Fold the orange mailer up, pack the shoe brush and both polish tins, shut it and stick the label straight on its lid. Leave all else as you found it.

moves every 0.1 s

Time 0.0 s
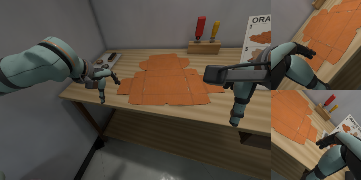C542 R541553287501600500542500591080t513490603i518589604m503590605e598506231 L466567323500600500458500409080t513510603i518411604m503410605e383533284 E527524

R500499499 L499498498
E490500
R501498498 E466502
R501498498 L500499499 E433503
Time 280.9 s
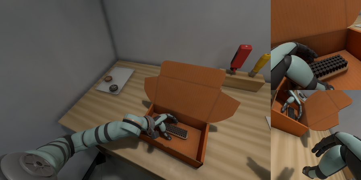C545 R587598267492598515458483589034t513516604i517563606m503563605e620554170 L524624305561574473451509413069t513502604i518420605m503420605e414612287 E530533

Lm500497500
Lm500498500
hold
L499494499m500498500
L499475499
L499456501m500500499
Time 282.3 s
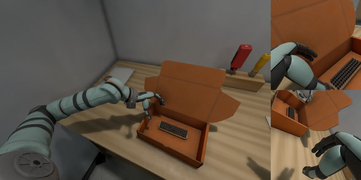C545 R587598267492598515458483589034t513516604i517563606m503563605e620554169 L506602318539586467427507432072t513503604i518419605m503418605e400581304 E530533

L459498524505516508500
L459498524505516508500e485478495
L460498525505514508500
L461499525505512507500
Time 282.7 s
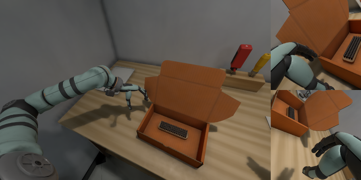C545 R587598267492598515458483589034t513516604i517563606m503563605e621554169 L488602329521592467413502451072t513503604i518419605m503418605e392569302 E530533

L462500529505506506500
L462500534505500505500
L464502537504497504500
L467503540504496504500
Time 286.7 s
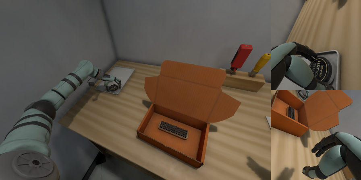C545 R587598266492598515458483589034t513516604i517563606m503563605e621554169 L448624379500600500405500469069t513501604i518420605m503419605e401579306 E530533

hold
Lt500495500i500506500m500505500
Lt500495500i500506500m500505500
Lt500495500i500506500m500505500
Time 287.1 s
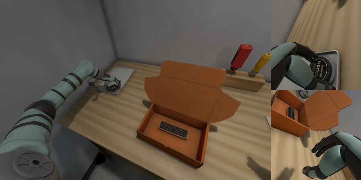C545 R587598266492598515458483589034t513516604i517563606m503563605e621554169 L448624379500600500405500469055t513495605i518428605m503426605e401579306 E530533

Lt500495500i500506500m500505500
Lt500501500i499500500m500505500
Lt500498500i500502500m500501500
Lt500490500i500506500m500501500
Lt501483499i500510499m500503499
Lt501481498i499511499m500505499
Li499512499m500506499
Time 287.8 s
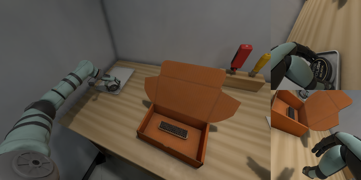C545 R587598266492598515458483589034t513516604i517563606m503563605e621554169 L448624379500600500405500469051t513493604i518430605m503429605e401579306 E530533

Lt501482498
hold
hold
L500488499
L501476498
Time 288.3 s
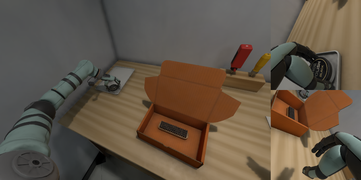C545 R587598266492599515458483589034t513516604i517563606m503563605e621554169 L448622379500600500405500469051t513493604i518430605m503429605e401578306 E530533

L504467493500503500500
L508464487500508500500
L512470481500513500500
L514479476500516500500
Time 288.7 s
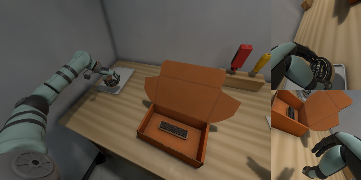C545 R587598266492598515458483589034t513516604i517563606m503563605e621554169 L452609374500600500402500480051t513493604i518430605m503429605e398572307 E530533

L516485471500518499500
L518488467499519499500
L519490465499519500500
L522492464499518500500
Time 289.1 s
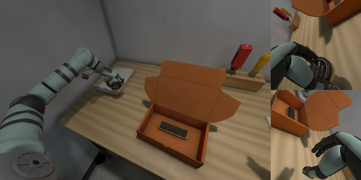C545 R587598266492599515458483589034t513516604i517563606m503563605e621554169 L459604361500600501400499507051t513493604i518430605m503429605e396570306 E530533

L527494461499516499500
L531495458499513499500
L533495457499511500500
L535496458500510500500e510509505
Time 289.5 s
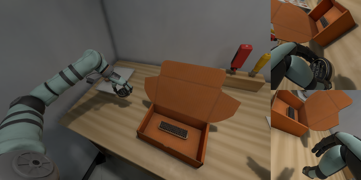C545 R587598266492599515458483589034t513516604i517563606m503563605e621554169 L472602344499600500404499527051t513493604i518430605m503429605e397570306 E530533

L536497458500509499500t500483498m501506499
L536498459499508499500
L537498459499505499500
L537498459499503499500
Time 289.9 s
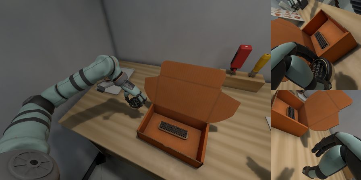C545 R587598267492599515458483589034t513516604i517563606m503563605e621554169 L488602327499600501407499537051t512493604i518430605m503429605e403574309 E530533

L537498459
L538498460e530514512
L539499460e535516512
L539499461500501499500e539513512
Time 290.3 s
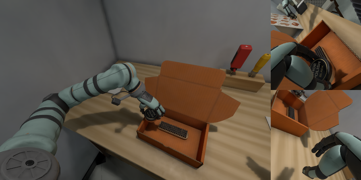C545 R587598267492599515458483589034t513516604i517563606m503563605e620554169 L504602310499600500408499538051t512493604i518430605m503429605e415579315 E530533

L538498461e542511511
L539498461499501499500e546511509
L539499461499501499500e549510507
L536499464500501499500e548508503
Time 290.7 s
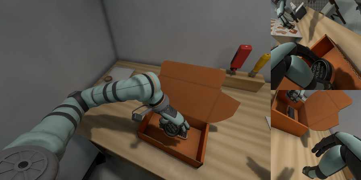C545 R586598267492599515458483589034t513516604i517563606m503563605e620554169 L521602293499600500408499540050t512493604i518431605m504429605e434583319 E530533

L522498477
L507498491
hold
hold
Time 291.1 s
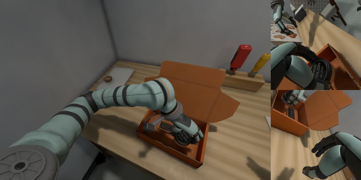C545 R586598267492598515458483589034t513516604i517563606m503563605e620554170 L527602287500600500408500540050t512493604i518431605m504429605e442584319 E530533

hold
L500498499
L500506499
L499519500
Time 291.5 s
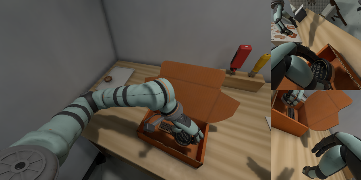C545 R586598267492598515458483589034t513516604i517563606m503563605e620554170 L527604287500600500408500540050t512493604i518431605m504429605e441585319 E530533

L499528501
L499531500
L499529499
L499525499e496519487
